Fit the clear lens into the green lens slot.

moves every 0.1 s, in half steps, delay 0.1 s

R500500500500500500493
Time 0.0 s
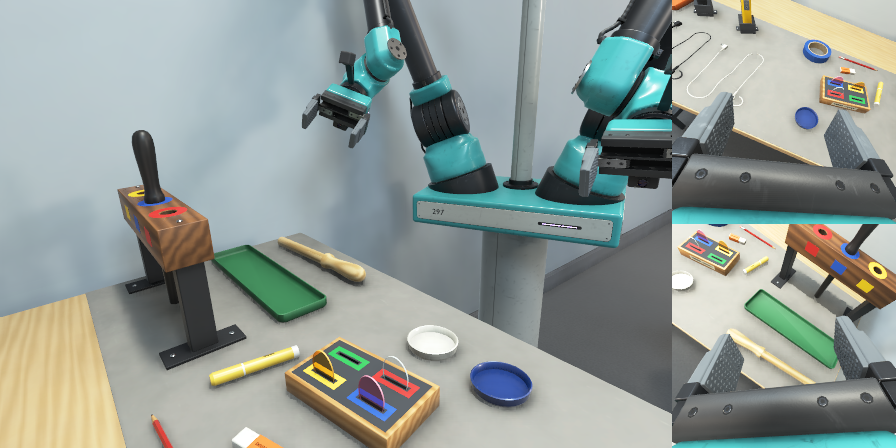C518 R494523462456546423412461526094 L583534365443536426421500561094

R496498480502496499500
R489494449500490497492
R490500425505484493500
R498512416511478491494
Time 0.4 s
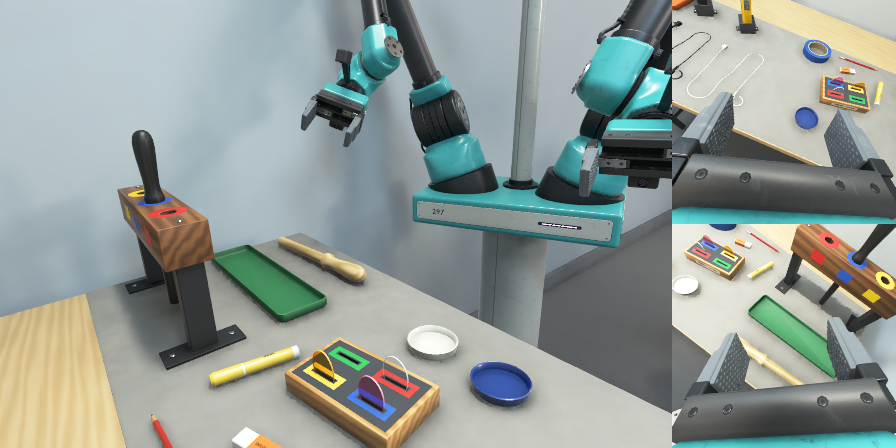C518 R492523453463549421409463520081 L583534365443536426421500561094

R502522409515474490500
R504528408518472490493
R505530407519472489500
R507530403519472489494
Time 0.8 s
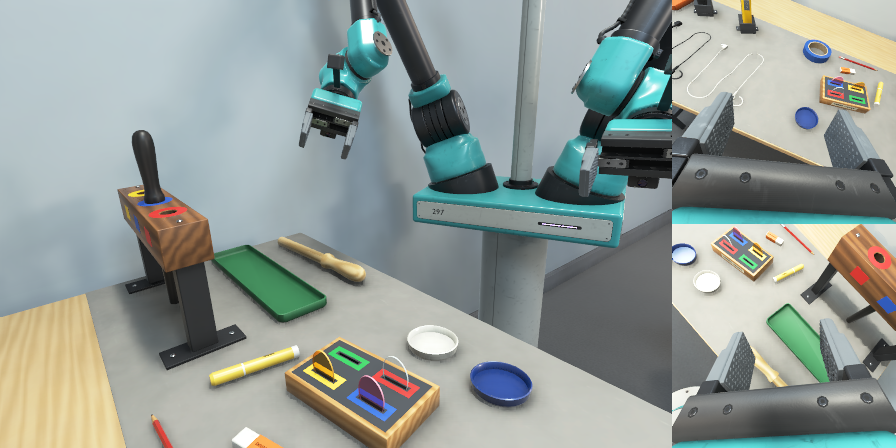C518 R493528433483561423405469496068 L583534365443536426421500561094

R510530403521472490500
R511530404520474493493
R516532403520474493500
R521532407522476492494
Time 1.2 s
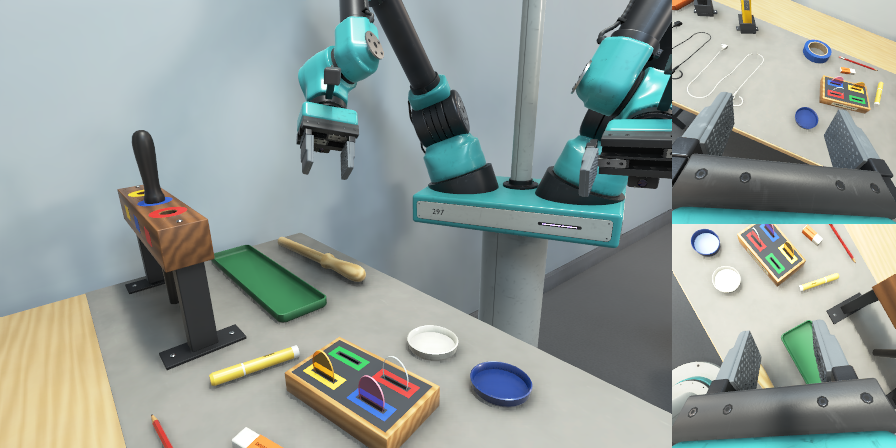C518 R495535411503573432407477472055 L583534365443536426421500561094

R524530407523476494500
R525532409525476495493
R525536411527478498500
R525536414527480501494
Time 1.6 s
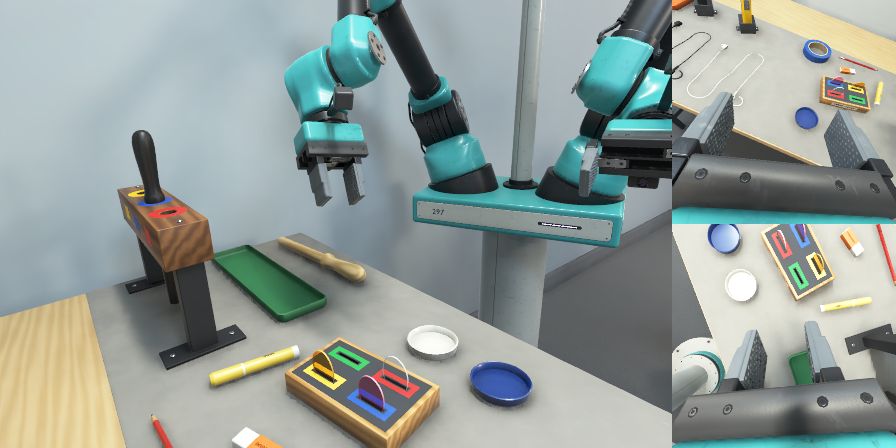C518 R501543391516585450413488452042 L583534365443536426421500561094

R522538417528482505500
R519540416528482508493
R516542419527484511500
R516544419528486515494
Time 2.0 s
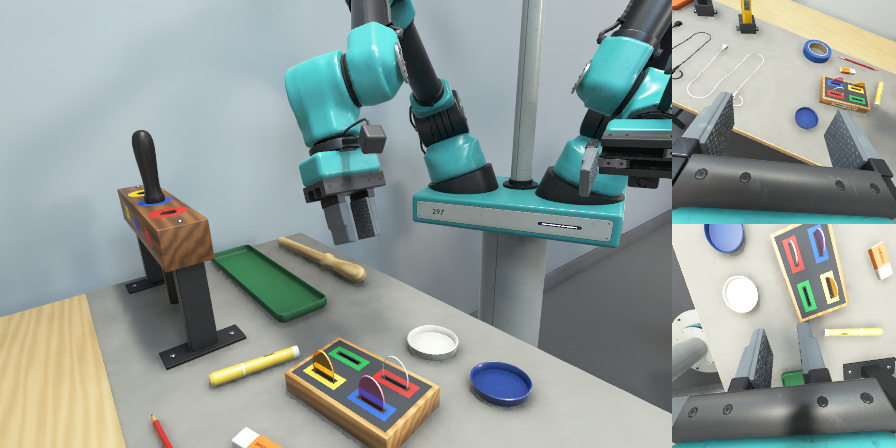C518 R505551373516594472421495439029 L583534365443536426421500561094

R517544423527486517500
R518546428525486518500
R518542441521488516500
R520538452517490514500
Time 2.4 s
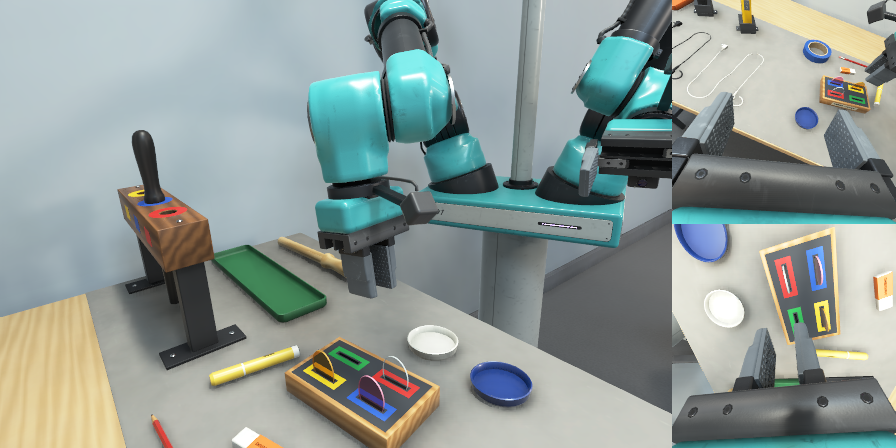C518 R509561358506599492428499431023 L583534365443536426421500561094

R516528469512494511500
R513524478509496508500
R510514487507496505500
hold
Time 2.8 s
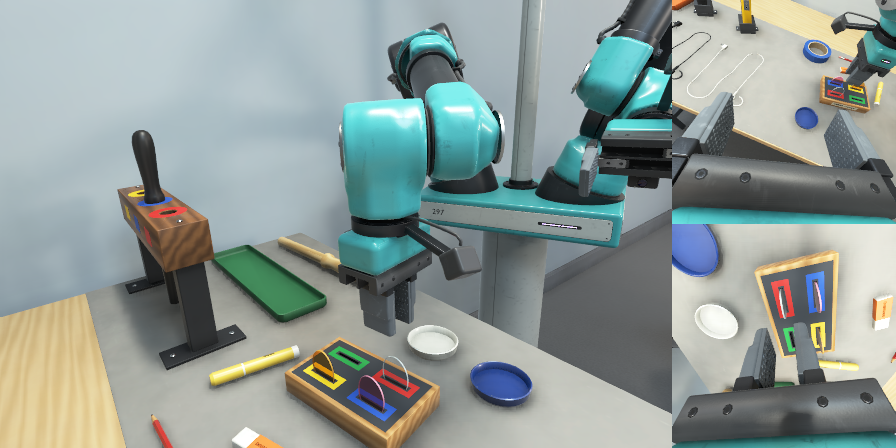C518 R512566352500600500430500428023 L583534365443536426421500561094

R500500500500500500500
hold
hold
R500510500502500499500
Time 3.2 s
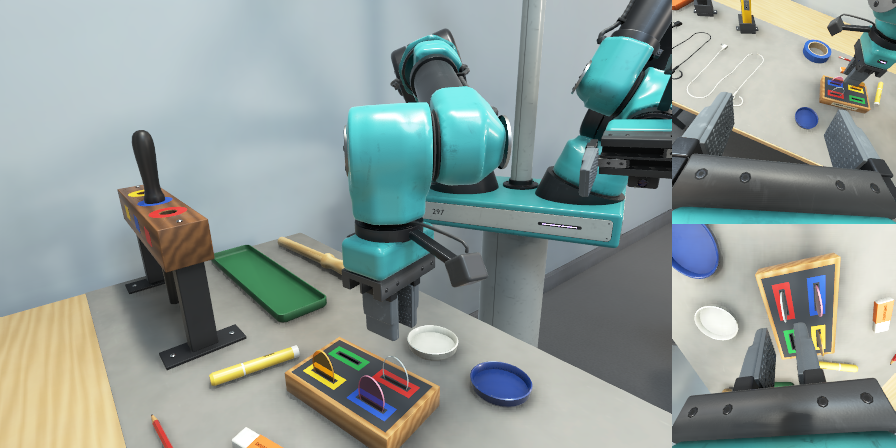C518 R512566352500600500430500428023 L583534365443536426421500561094

R500526497502500496500
R502542496503500495500
R502550496506500492500
R503552497
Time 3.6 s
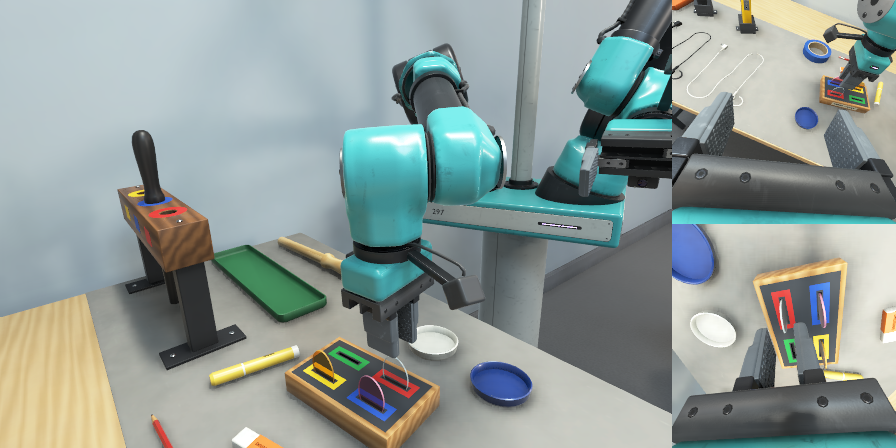C518 R513574352504600503431505428023 L583534365443536426421500561094

R502546499503498497500
R500534500
R501528502
R500514500
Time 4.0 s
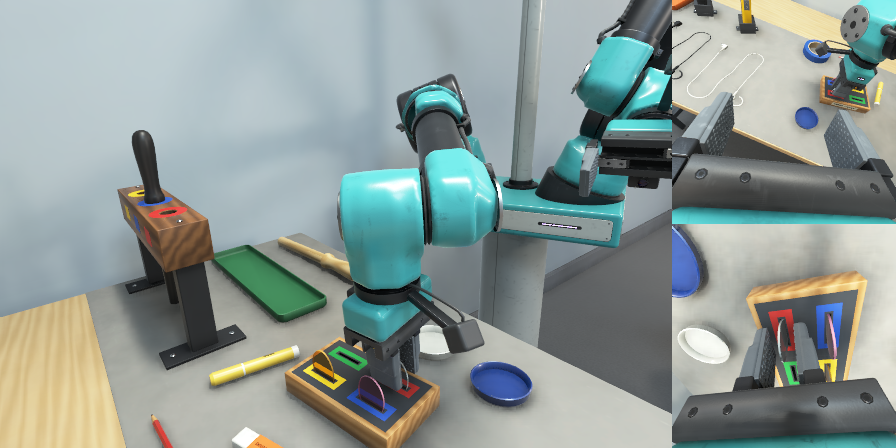C518 R513582352505600505431507428023 L583534365443536426421500561094

hold
hold
R500500500500500500478
hold
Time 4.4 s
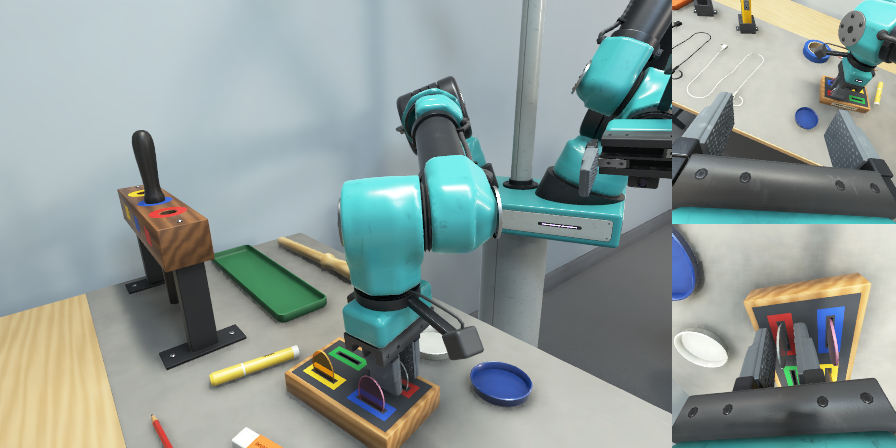C518 R513583352505600505431507428017 L583534365443536426421500561094

hold
hold
hold
hold
R500494500
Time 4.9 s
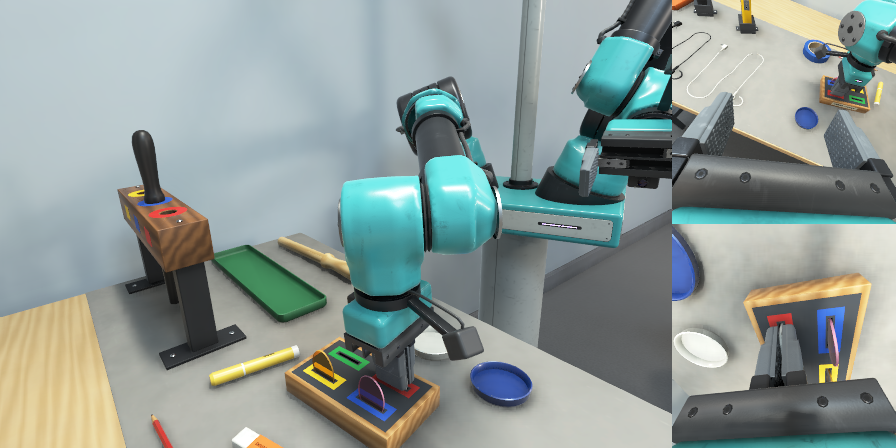C518 R513583352505600505431507428003 L583534365443536426421500561094

R500486500
R500476500
R500470503
R487472513
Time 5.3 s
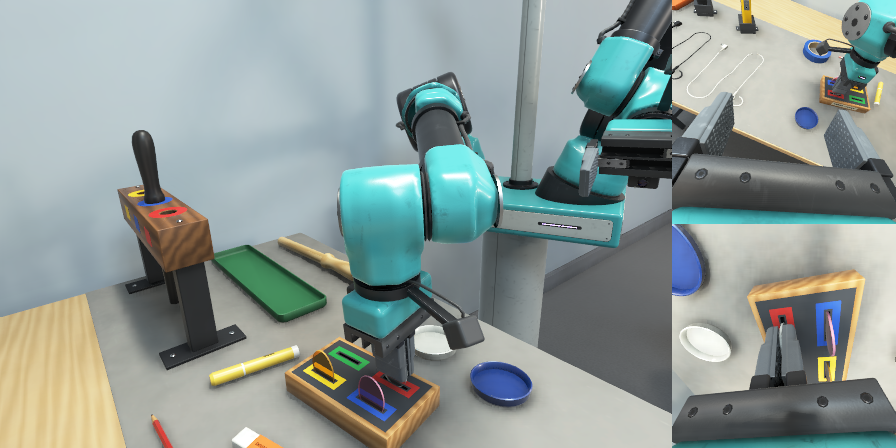C518 R513578352505600505431507428003 L583534365443536426421500561094

R472478526
R461488538
R458494543
R460502539
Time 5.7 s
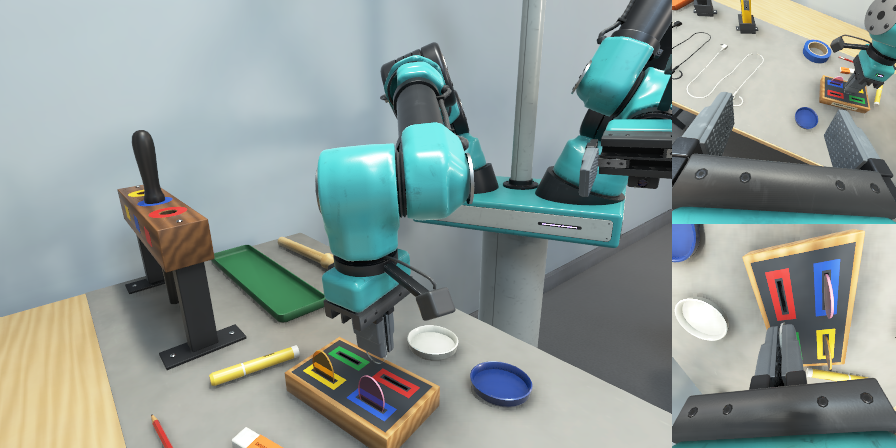C518 R505575359505600505431507428003 L583534365443536426421500561094

R467508533
R477510522
R486512514
hold
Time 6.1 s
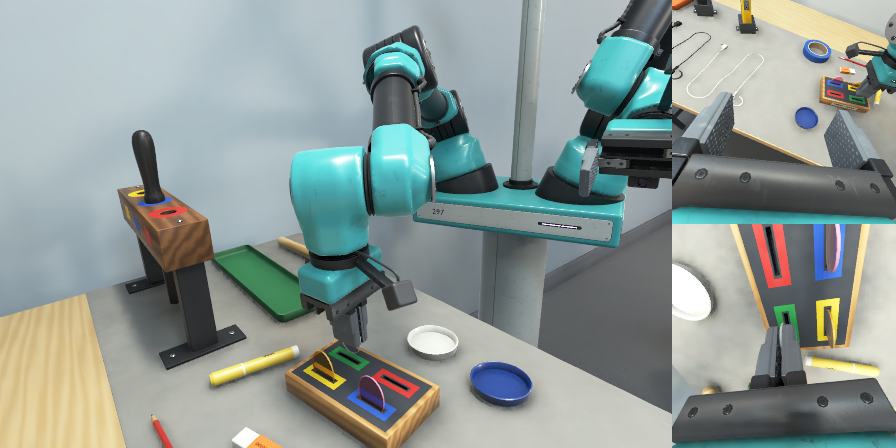C518 R500577364505600505431507428003 L583534365443536426421500561094

R498502501
hold
hold
R500502500
R500506500
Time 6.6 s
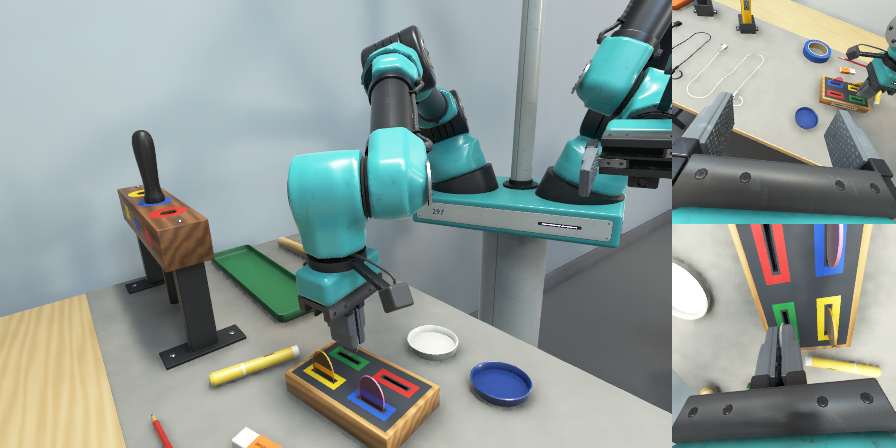C518 R499578365505600505431507428003 L583534365443536426421500561094

R500510500
R500510500
R499510498
R499510498
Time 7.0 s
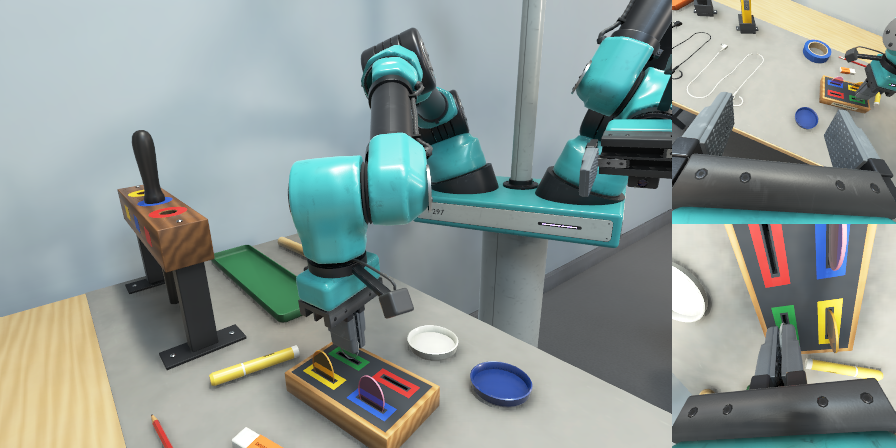C518 R499580365505600505431507428003 L583534365443536426421500561094

R500510500
R500510500
R500512500
R500508500
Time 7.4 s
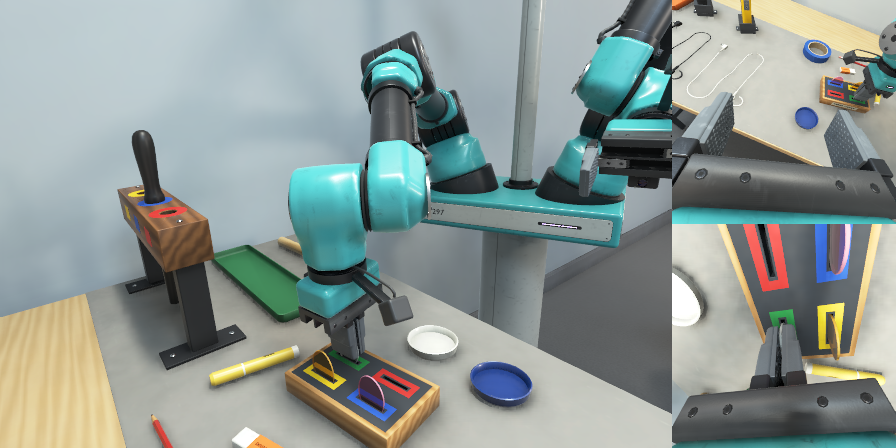C518 R499582364505600505431507428003 L583534365443536426421500561094

R500506500
hold
hold
R500502500500500500520
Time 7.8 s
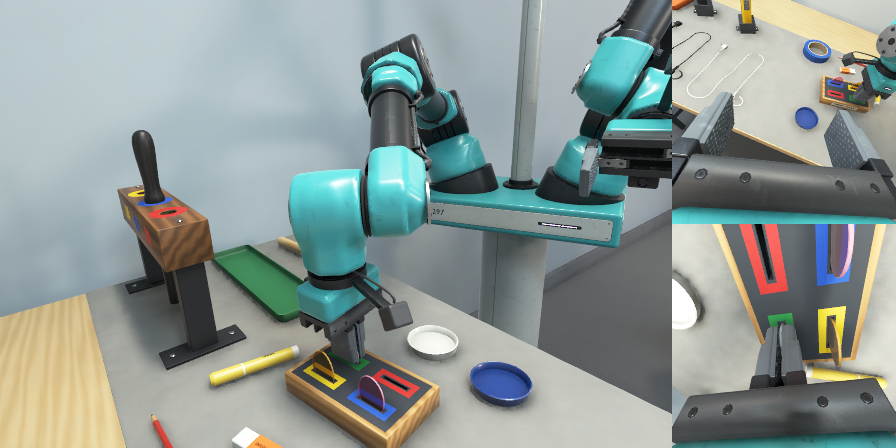C518 R499583364505600505431507428003 L583534365443536426421500561094

hold
hold
hold
hold
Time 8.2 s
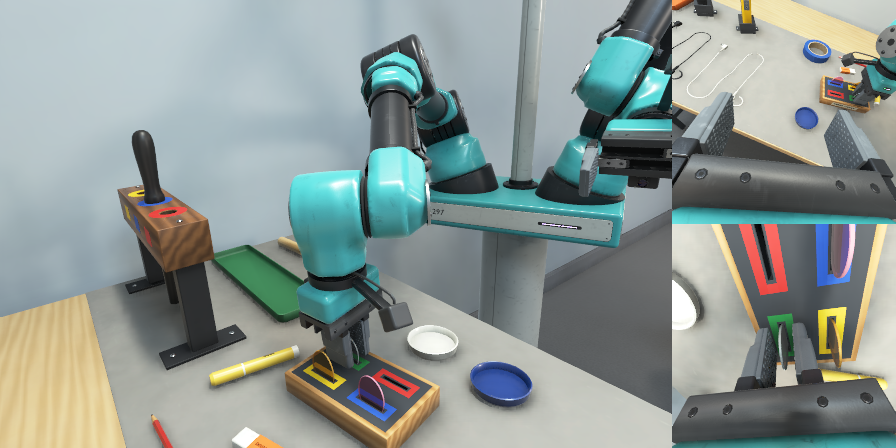C518 R499583364505600505431507428023 L583534365443536426421500561094

hold
R500494500
R500476500
R499452498
R499430498
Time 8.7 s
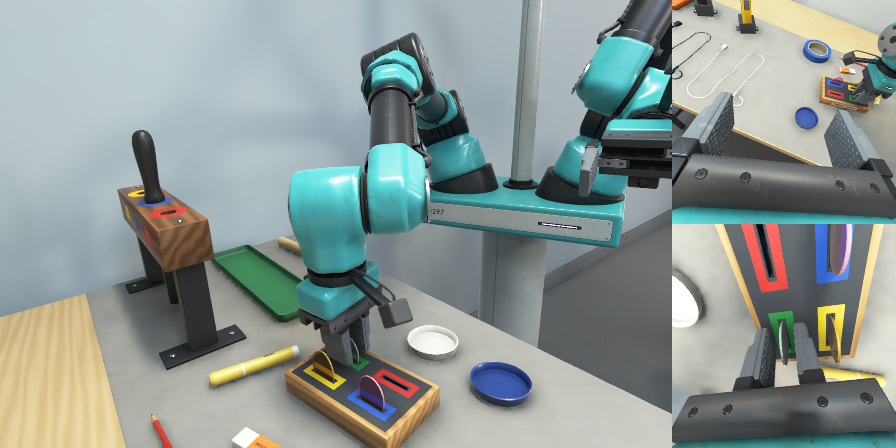C518 R499579364505600505431507428023 L583534365443536426421500561094

R499418498
R497422497
R496430498500502500540
R499446498500500500540
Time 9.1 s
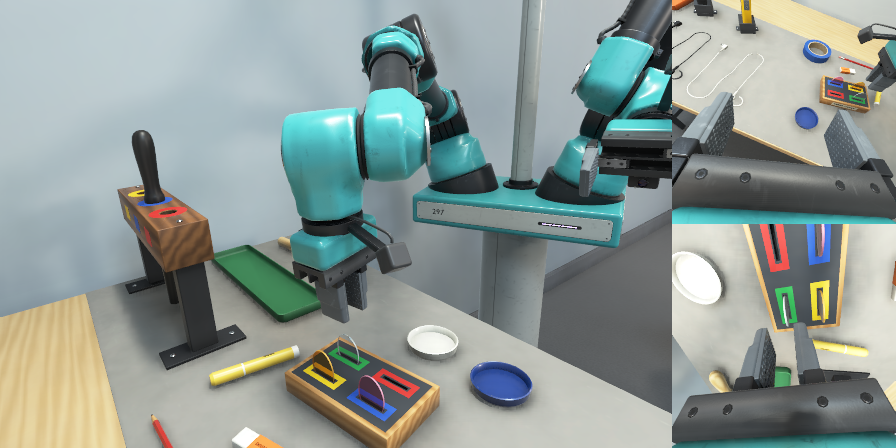C518 R499563364505600504431507428023 L583534365443536426421500561094

R499458498500500500540
R499478498502500499540
R500494500500500500540
R500502500500500500539
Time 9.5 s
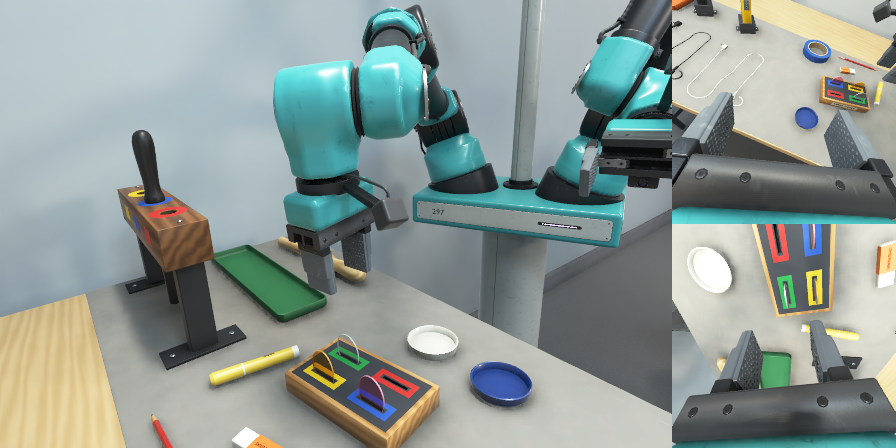C518 R499555364506600505431507428059 L583534365443536426421500561094

hold
hold
hold
hold
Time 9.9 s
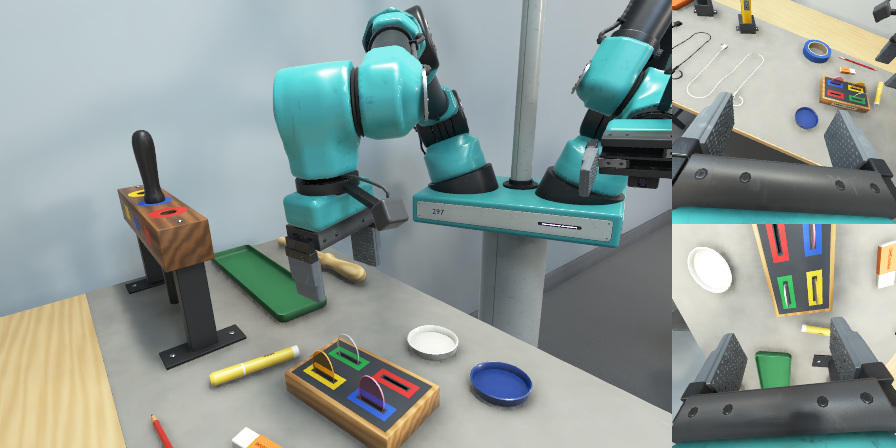C518 R499555364506600505431507428094 L583534365443536426421500561094

hold
hold
hold
hold
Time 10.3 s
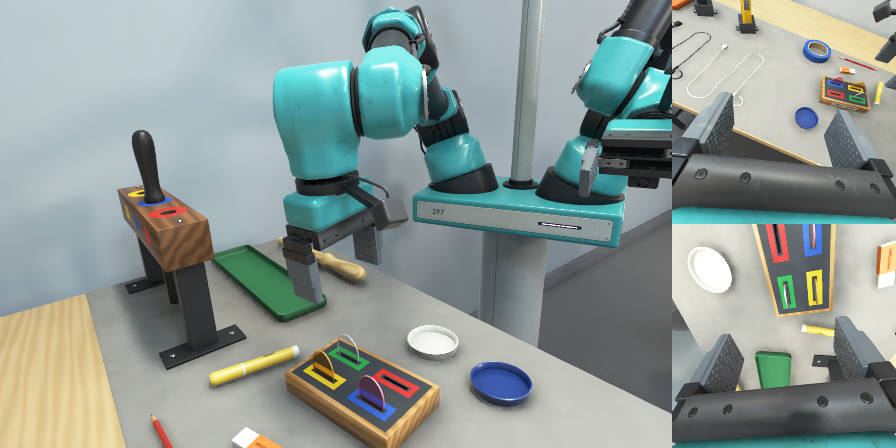C518 R499555364506600505431507428094 L583534365443536426421500561094

hold
hold
hold
hold
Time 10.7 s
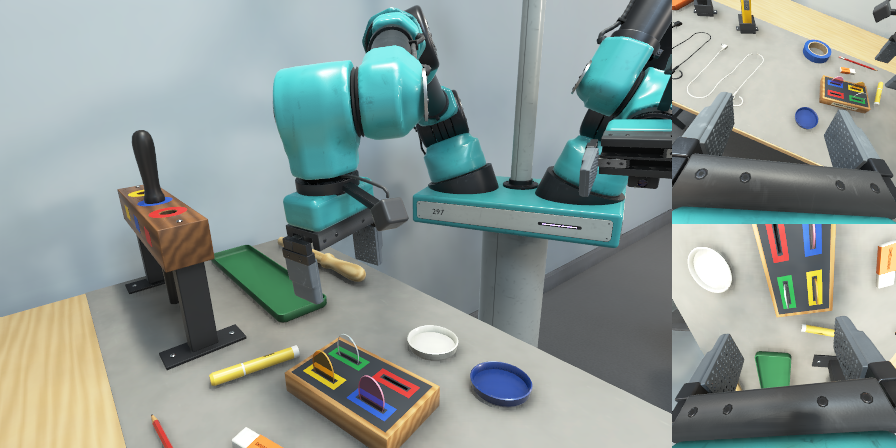C518 R499555364506600505431507428094 L583534365443536426421500561094

done
